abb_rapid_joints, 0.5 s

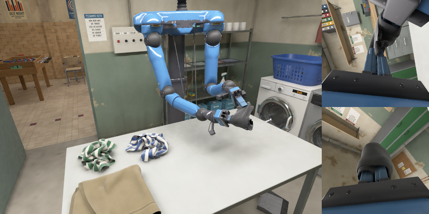R joints -26 18 69 148 -13 163, 682 106 1047, 83 54 14, -26 61 -75, 8. L joints -6 -1 117 5 -35 63, 626 150 1100, 97 -15 -17, -10 40 -91, 7. Torso joints 737. Base. Camera 1395 -415 1476, -91 16 -39, 19 98 -3
T_ROB_R: MoveAbsJ [-25.9,18.0,69.4,147.6,-12.9,163.4], vmax, fine, tool0;
T_ROB_R: g_MoveTo 8.2;
T_ROB_L: MoveAbsJ [-5.7,-1.5,116.7,5.0,-35.3,62.8], vmax, fine, tool0;
T_ROB_L: g_MoveTo 7.0;
Set_torso [736.6];
Set_base [0.0,0.0,0.0];

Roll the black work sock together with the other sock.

T_ROB_R: MoveAbsJ [-26.1,18.0,69.3,152.3,-12.6,166.0], vmax, fine, tool0;
T_ROB_R: g_MoveTo 0.5;
T_ROB_L: MoveAbsJ [-4.2,-2.1,114.9,11.4,-31.1,58.8], vmax, fine, tool0;
T_ROB_L: g_MoveTo 5.1;
Set_base [0.0,0.1,0.0];
